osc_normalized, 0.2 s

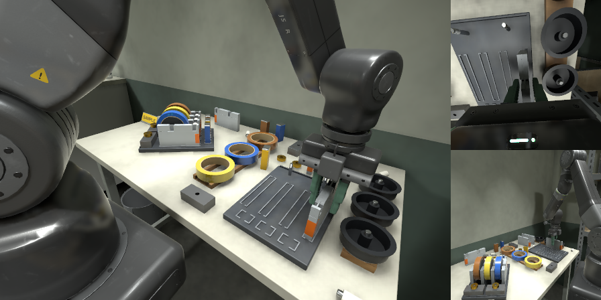R 382 -285 61, 0 0 -100, -12 -99 0, 28. Base. Camera 21 -290 331, 75 47 -46, 54 -84 1

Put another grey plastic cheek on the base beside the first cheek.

[0.002, -0.001, 0.034, 0.000, 0.000, 0.000, 0.50, 0.000, 0.000, 0.000]
